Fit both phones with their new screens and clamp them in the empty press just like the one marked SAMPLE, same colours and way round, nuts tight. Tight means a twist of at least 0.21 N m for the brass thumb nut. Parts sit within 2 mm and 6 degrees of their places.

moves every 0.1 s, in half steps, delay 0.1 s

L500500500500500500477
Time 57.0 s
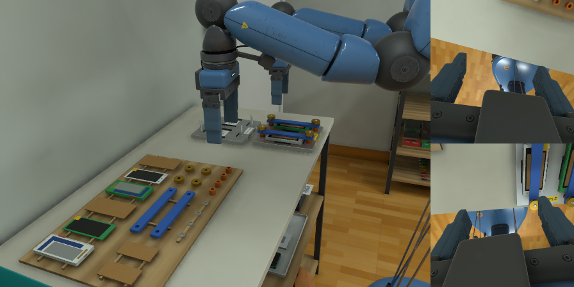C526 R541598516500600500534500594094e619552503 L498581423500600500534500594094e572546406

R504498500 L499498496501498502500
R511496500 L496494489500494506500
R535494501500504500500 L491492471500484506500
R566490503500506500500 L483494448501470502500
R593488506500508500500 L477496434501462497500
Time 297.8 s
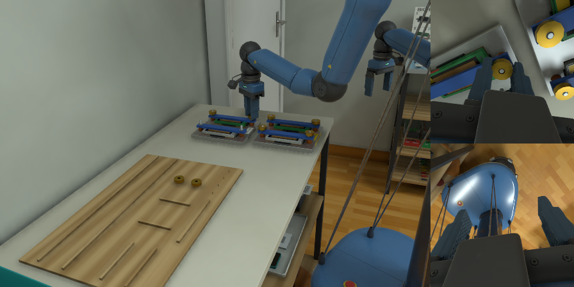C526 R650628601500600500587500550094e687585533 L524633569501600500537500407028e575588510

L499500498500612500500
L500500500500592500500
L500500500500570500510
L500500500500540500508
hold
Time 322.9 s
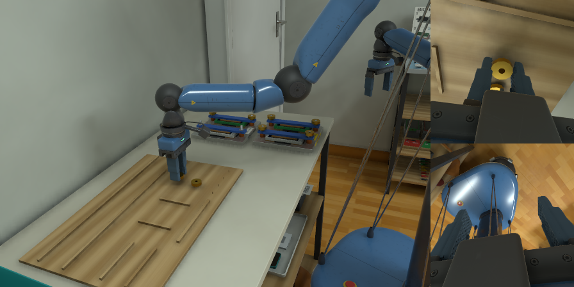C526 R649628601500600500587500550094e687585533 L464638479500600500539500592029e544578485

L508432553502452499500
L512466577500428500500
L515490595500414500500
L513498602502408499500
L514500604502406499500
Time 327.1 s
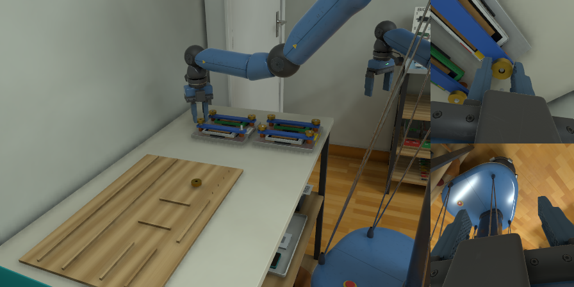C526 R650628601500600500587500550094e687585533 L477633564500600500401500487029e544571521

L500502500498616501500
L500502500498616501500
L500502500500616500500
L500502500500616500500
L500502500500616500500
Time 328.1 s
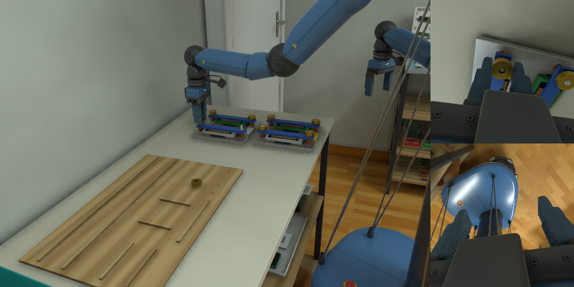C526 R650628601500600500587500550094e687585533 L477633564500600500548500588029e544571521

L500502500498616501500
L500502500499616503500
L500502500501616502500
L500502500500616500500
L500502500498616501500
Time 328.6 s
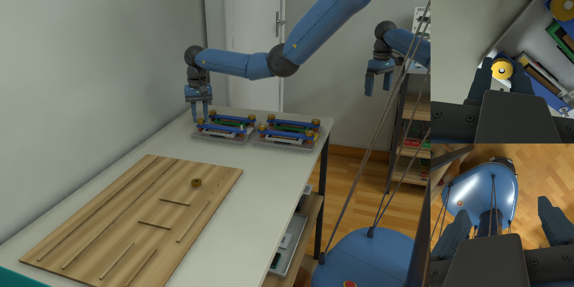C526 R650628601500600500587500550094e687585533 L477633564500600500600500497029e544571521

L500502500499614503500
L500502500501616502500
L500502500500616500500
L500502500500616500500
L500502500500612500500
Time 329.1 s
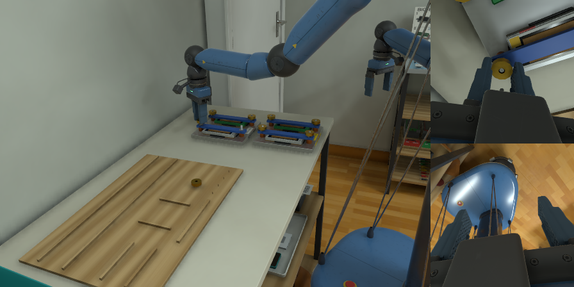C526 R650628601500600500587500550094e687585533 L477633564500600500543500410029e544571521

L500502500500592500500
L500502500500570500510
L500502500500540500507
hold
hold
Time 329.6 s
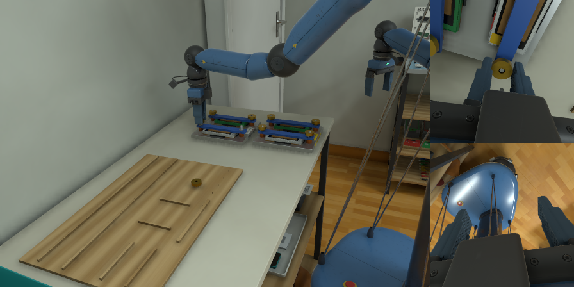C526 R650628601500600500587500550094e687585533 L477633564500600500469500405029e544571521

hold
hold
hold
hold
L500498500500474500500
L500498500500442500500
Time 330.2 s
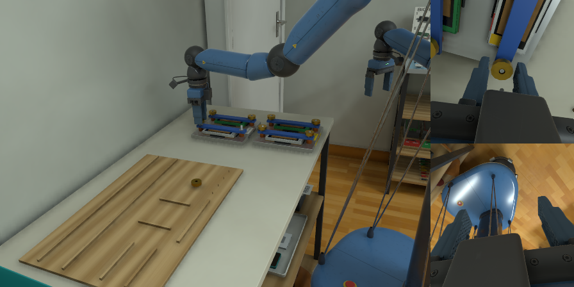C526 R650628601500600500587500550094e687585533 L477633564500600500471500404036e544571521

L500500500500414500500
L500500500500396500500
L500500500500388500500
L500498500500384500500
L500498500500384500500
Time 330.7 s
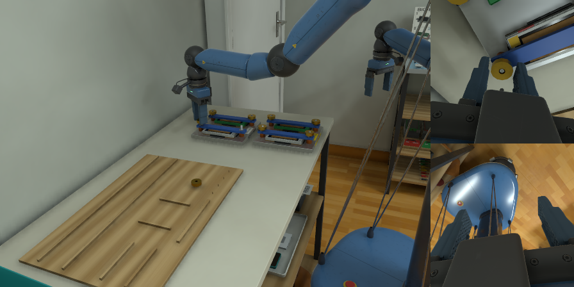C526 R650628601500600500587500550094e687585533 L477633564500600500558500418036e544571521

L500500500500384500500
L500500500500384500500
L500500500500384500500
L500498500500386500500
L500500500500386500500
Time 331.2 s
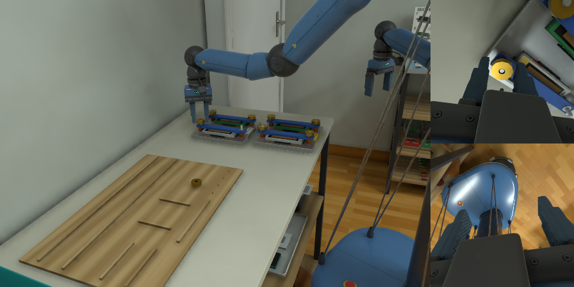C526 R650628601500600500587500550094e687585533 L477633564500600500599500514036e544571521

L500500500500384500500
L500500500500384500500
L499498498502384499500
L501498497503384501500
L502500499500384500500
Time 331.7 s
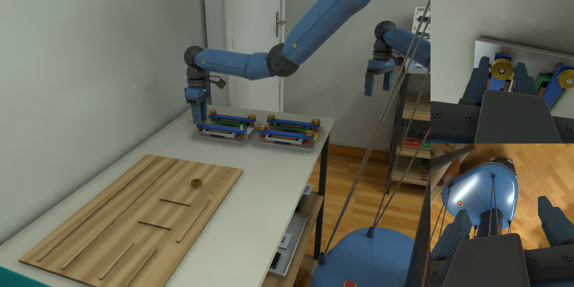C526 R650628601500600500587500550094e687585533 L477633564500600500532500595036e544570521

L501500502500384500500
L500500500500386500500
L500500500500386500500
L500500500500384500500
L500498500502384499500
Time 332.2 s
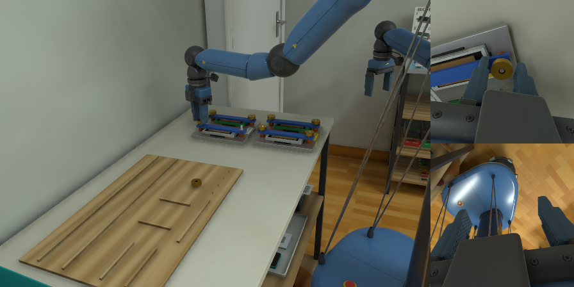C526 R650628601500600500587500550094e687585533 L477633564500600500431500572036e544571521

L500498500502384499500
L500500500500384500500
L500500500500384500500
L500500500500388500500
L502500499500408500500
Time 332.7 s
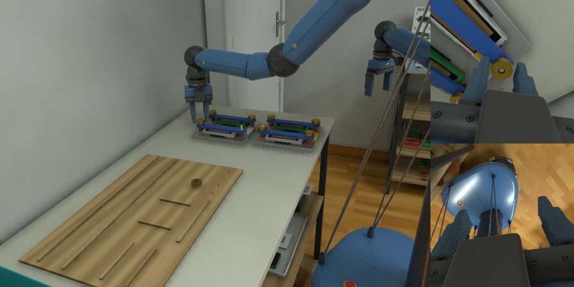C526 R650628601500600500587500550094e687585533 L477633564500600500404500471036e544571521

L500498500500430500485
L500498500500460500500
hold
hold
L500500500500506500500
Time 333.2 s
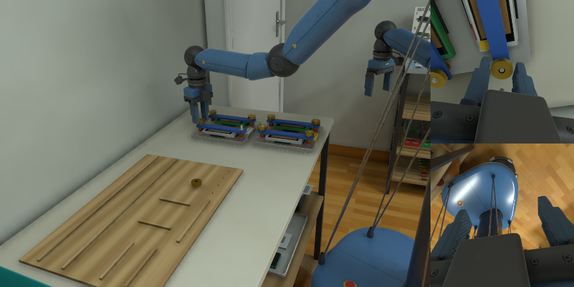C526 R650628601500600500587500550094e687585533 L477633564500600500426500433029e544571521

L500500500500528500500
L500500500500554500500
L500500500500584500500
L500500500500606500490
L500500500500614500500
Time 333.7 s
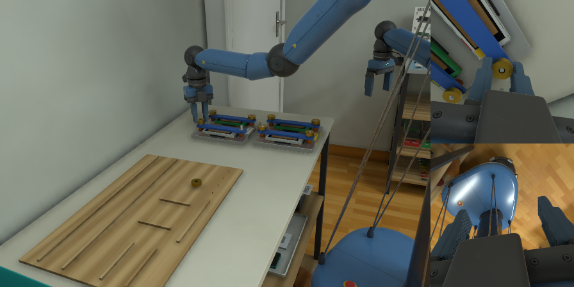C526 R650628601500600500587500550094e687585533 L477633564500600500403500477028e544571521

L500500500500616500500
L500500500500616500500
L500500500501614502500
L500500500501614502500
L500500500500616500500
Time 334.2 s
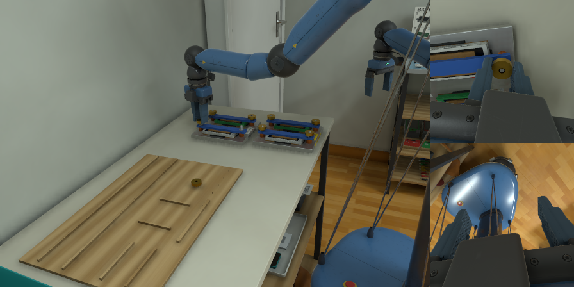C526 R650628601500600500587500550094e687585533 L477633564500600500435500576028e544571521

L500500500500616500500
L500500500500616500500
L500500500500616500500
L500500500500616500500
L500500500500616500500
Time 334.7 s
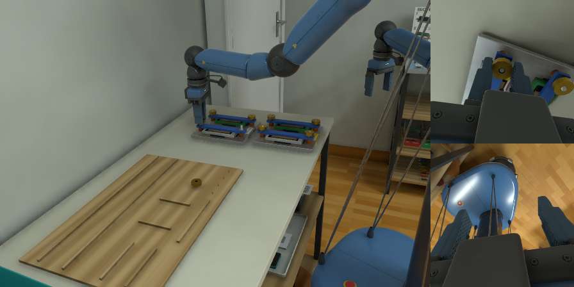C526 R650628601500600500587500550094e687585533 L477633564500600500538500592028e544571521

L500500500500616500500
L500500500501616502500
L500500500501616502500
L500500500498616501500
L500500500498614501500
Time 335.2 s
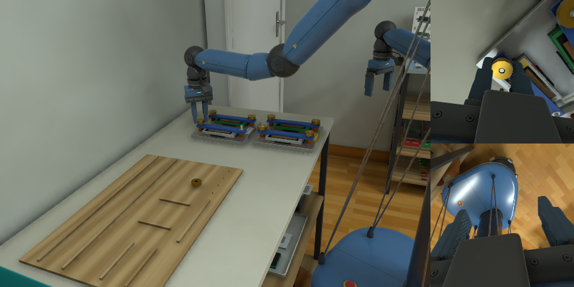C526 R650628601500600500587500550094e687585533 L477633564500600500600500508028e544571520

L500500500500616500500
L500500500500616500500
L500500500501616502500
L500500500501616502500
L500500500500616500500
